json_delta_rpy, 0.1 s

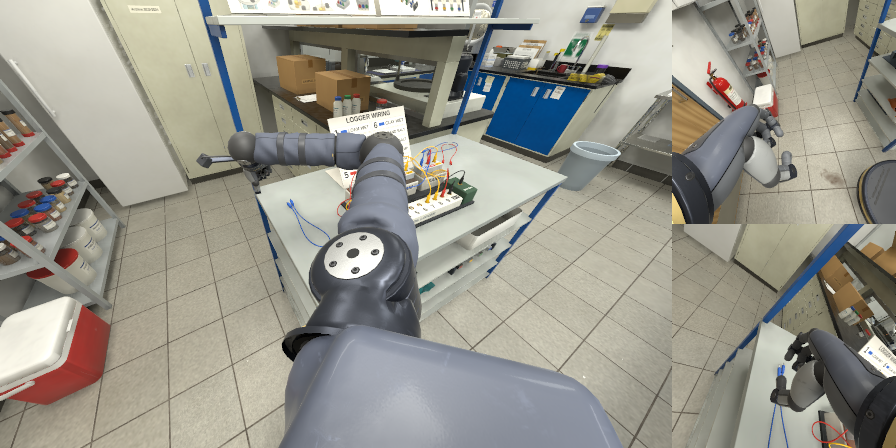R 462 -625 172, 2 -13 -99, 49 -86 12, 15, tips 18 26 106, 18 68 108, 6 44 74, -10 40 66, -22 39 60. L 499 298 243, -17 -30 -94, -86 51 -1, 14, tips 17 -27 107, 17 -68 108, 6 -43 74, -10 -41 66, -21 -39 60. Base. Head -76 42. Camera 70 -81 570, 18 -72 -67, -97 -24 0

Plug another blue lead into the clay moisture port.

{"right": {"position": {"x": -7.5, "y": -19.2, "z": -8.7}, "rotation": {"roll": 1.6, "pitch": 0.1, "yaw": -2.1}}, "left": {"grip": 0.15}}
